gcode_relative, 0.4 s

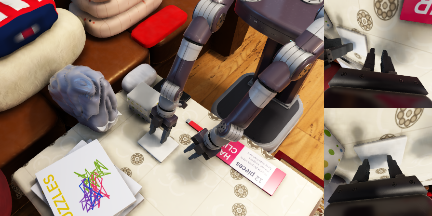R 630 -147 44, 34 0 -94, 0 100 0, 49. L 605 -4 49, 30 -42 -86, 14 91 -40, 21. Camera 1032 267 1049, -41 -40 -82, -68 73 -1

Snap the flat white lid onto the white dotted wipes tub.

T1 G91 G1 X-0.1 Y0.9 Z-3.4 A0.0 B0.1 C-0.5 S49.2
T2 G91 G1 X-0.4 Y-0.1 Z0.6
